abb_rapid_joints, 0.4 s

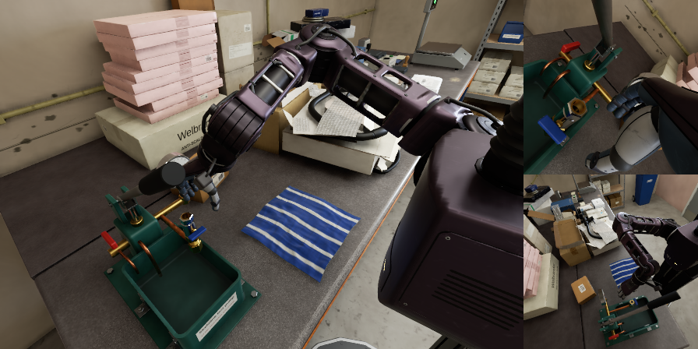R joints 112 15 -100 113 71 -81 98, 462 61 225, 0 0 -100, 100 6 0, 56, tips 12 5 104, 18 74 105, 3 74 105, -10 74 102, -23 76 92. Torso joints 727. Camera 149 293 571, 45 -65 -62, -84 -54 -4
MoveAbsJ [111.9,15.1,-100.2,112.8,70.7,-81.0,97.5], vmax, fine, tool0;
g_MoveTo 56.1;
Set_thumb [12.4,5.0,104.3];
Set_index [17.7,73.6,105.3];
Set_middle [3.4,73.7,105.3];
Set_ring [-10.4,74.3,102.3];
Set_little [-23.1,75.5,91.5];
Set_torso [727.0];

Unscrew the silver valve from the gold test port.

MoveAbsJ [112.4,13.1,-101.9,112.7,70.4,-79.9,99.8], vmax, fine, tool0;
g_MoveTo 55.8;
Set_thumb [13.1,4.8,104.3];
Set_index [17.6,73.7,105.3];
Set_middle [3.4,73.9,105.3];
Set_ring [-10.5,73.7,102.2];
Set_little [-23.4,75.3,91.8];
